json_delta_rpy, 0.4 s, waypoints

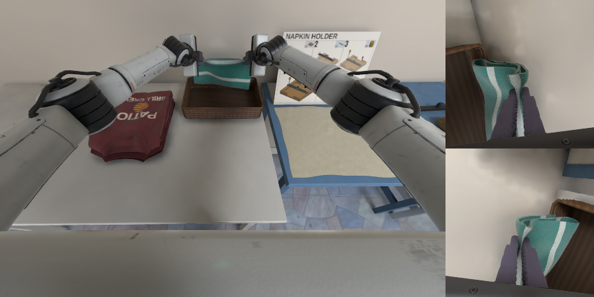R 853 -106 975, 84 18 -51, -51 -1 -86, 8. L 852 99 975, 85 -17 -50, 51 1 86, 10. Base. Head 0 56. Camera 141 0 1311, 56 0 -83, 0 -100 0

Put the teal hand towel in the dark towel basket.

{"right": {"position": {"x": 2.9, "y": 0.2, "z": -13.5}, "rotation": {"roll": -0.1, "pitch": -1.1, "yaw": -0.2}, "grip": 0.03}, "left": {"position": {"x": 2.7, "y": 0.5, "z": -13.7}, "rotation": {"roll": 0.0, "pitch": -0.7, "yaw": 0.0}, "grip": 0.05}}
